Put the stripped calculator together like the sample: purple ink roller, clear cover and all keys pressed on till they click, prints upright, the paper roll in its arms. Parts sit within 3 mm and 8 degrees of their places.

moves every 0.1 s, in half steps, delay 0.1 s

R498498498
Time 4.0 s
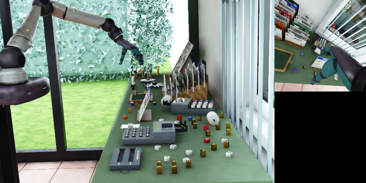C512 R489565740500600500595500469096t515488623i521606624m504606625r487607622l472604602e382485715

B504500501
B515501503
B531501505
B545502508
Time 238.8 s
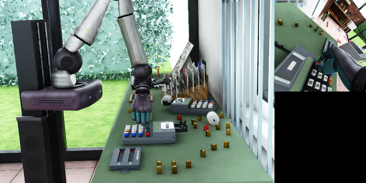C512 R505612594500600500493500400000t515538623i516555624m507544574r490540566l479539559e481475622

R498510500t503521491i504480491m500500497r500500497l500500497
R498512500t499496501i499504501m500500501r500500501l501500500
R498514498m500500502r500500501l500500501
R498516498t499493502m500500502r500500502
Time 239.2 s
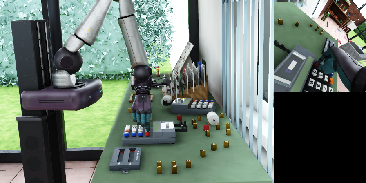C512 R505613594500600500493500400000t515541623i517553623m506543573r490540565l479539558e482476622

R498518500t500493502i499507502
hold
Rt500492503i499508503
Rt500494502i499507502
Rt501503499i500498499m500500498r500500498l501500499
Rt501510496i501491496m500500497r500500497l501500497
Rm500500497
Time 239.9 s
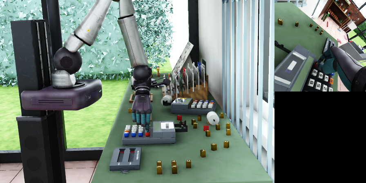C512 R505613594501600500493500400000t515541622i517554623m506544574r490540566l479539559e483476622

R498512498t501506498i501495498
R498504498t500488503i499513503m500500501r500500501l500500501
R498494498t500468503i498532503m500500502r500500502l500500502
R498484498t500461502i498539502
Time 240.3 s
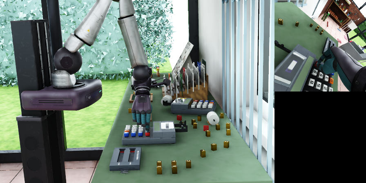C512 R505613594501600500493500400000t515540622i517555623m506544572r490540564l479539557e482476622

R506466504500496502500t500466500i499529500m500500502r500500502l500500502
R520450518502486504500t500470499
R547444535500470508500t500491499i500503500
R583450560500450512500t500500501e476482508
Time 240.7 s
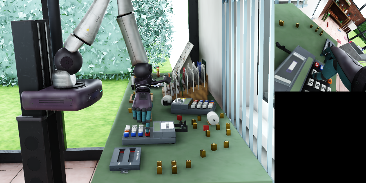C512 R506608595499600500496500400054t515499624i515592625m506544574r490540566l479539560e477472621

R614462578498432518500t500503501e500500516
R632472593496422520500
R638482599494418520500t500501500
R638488601492418518500
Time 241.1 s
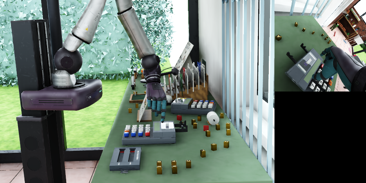C512 R520603605491600498525500403052t515501625i515592626m506544574r490540566l479539560e477472623

R636494603490416518500
R636498603488416516500
R636500603486416514500
R636504603484416512500
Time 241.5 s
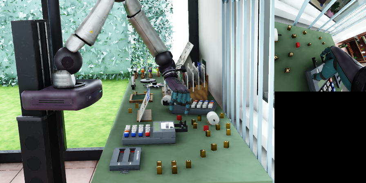C512 R542601621484598487564500423051t515501625i515592626m506544574r490540566l479539560e484477625

R636506603482416510500e553558533
R634512603480416508500
R626520599480420506500
R614532590482426504500
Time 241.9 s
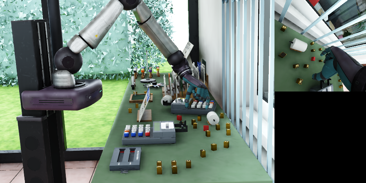C512 R563602636487595471591500459051t515501625i515592626m506544574r490540566l479539560e492486630

R589538570486442502500
R559542545492460500500
R530534523
R512522508498490498500
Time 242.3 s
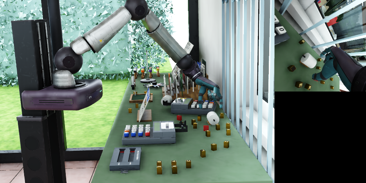C512 R580608648497592460600501493051t515501625i515592626m506544574r490540566l479539560e500498634

R502510502
hold
hold
hold
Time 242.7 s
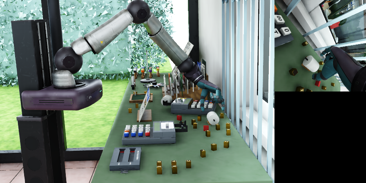C512 R581610649498591459600500496051t515501625i515592626m506544574r490540566l479539560e501499635

R498510498t500503500i500496500
R496522498
R496534498t500503500i500496500
R496540498t500503500i500496500
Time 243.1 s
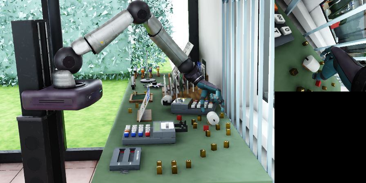C512 R581611649498591459600500496048t515503625i515589626m506544574r490540566l479539560e501499635

R498536498t500503500i500496500
R498530498t500503500i500496500
R498518500t500503500i500496500
Rt500503500i500496500
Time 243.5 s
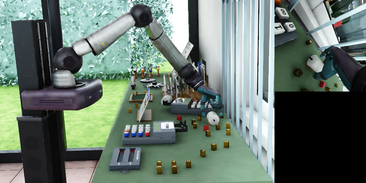C512 R581618649498591459600500496042t515507625i515584626m506544574r490540566l479539560e503504636

Rt500503500i500495500
Rt500503500i500495500
R498498498t500503500i500495500
Rt500503500i500495500
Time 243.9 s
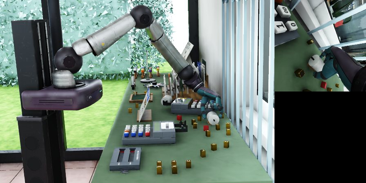C512 R581619649498591459600500496035t515510625i515578626m506544574r490540566l479539560e503504636

Rt500504500i500495500
Rt500504500i500494500
Rt500504500i500499500
Rt500501500i500498500
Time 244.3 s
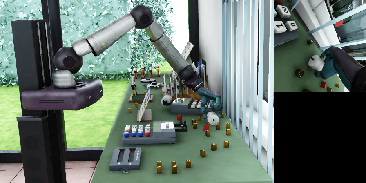C512 R581619649498591459600500496030t515514625i515574626m506544574r490540566l479539560e503504636

R496496498t500505499i500494499m500500499r500500499l500500499
R494484494t500509499i501489498m500500497r500500497l500500497
R486470486t501512498i502486497l501500497
R465452461i502488497m500500497r500500497e472446483
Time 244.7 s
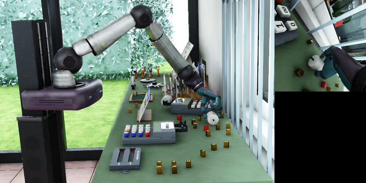C512 R580618649498591459600500496028t515515624i515572626m507544573r490540564l478539558e503504636

R441442435t501513498i502487497m500500497r500500497l501501498e457424473
R420436408500502500500m500500497l501500498e443408463
R406436392i501488498m500500497r500500497l500500498e435404457
R400440384m500500497r500500497l500500498
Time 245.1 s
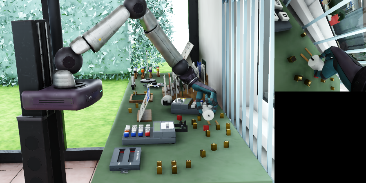C512 R570608637499591459600499496027t515515624i516572625m507544569r491540561l479539555e495490631

R396444382
R394448382i501487497m500500497r500501498l500501498
R394454382
R400470390m500500497r499501498l500501498
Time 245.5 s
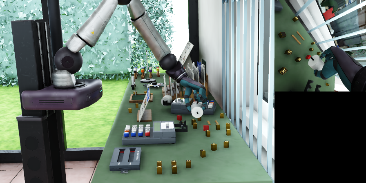C512 R555600619499591459600499495027t515515624i515572625m507544565r491540558l479540553e483476624

R410488400
R433508427
R459520453m500501499r500502499l500501499
R478520478
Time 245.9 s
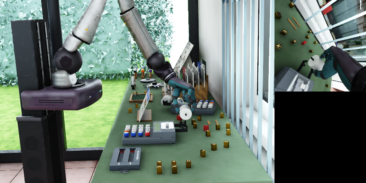C512 R544600606498591459600500495027t515515624i515572625m507544563r490541556l478541551e478472618

hold
hold
hold
hold
R500506498
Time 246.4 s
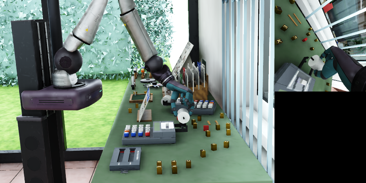C512 R542601605498591459600500495028t515515624i515572625m507545563r490543556l478542551e479473617

R500516498502498500500
R500526498
R498532500
R498534500500500500500
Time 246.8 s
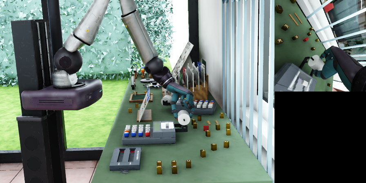C512 R543604605498592460600500496028t515515624i515572625m507545563r490543556l478542551e480474616

R498534498
R496530498
R496524498
R496518498
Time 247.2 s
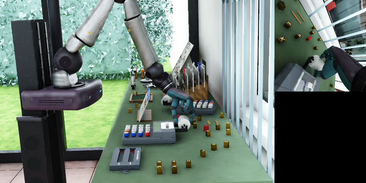C512 R543609605498592460600500496028t515515624i515572625m507545563r490543556l478542551e485478615

R498512498
hold
hold
hold
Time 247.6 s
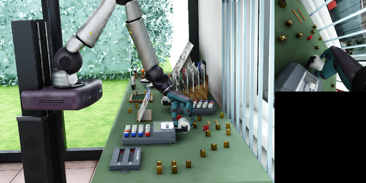C512 R543611605498591460600500496028t515515624i515572625m507545563r490543556l478542551e487480615

R498498500t500509499i501490498
Rt500503500i500497500
R498496500t500499500i500501500
Rt500497500i500503500
R498494498t500495500i500505500
R498492498t500493500i500511500m500499505r500500503l500498504
R498490498t500497500i500508500m500499506r500499504l500499503
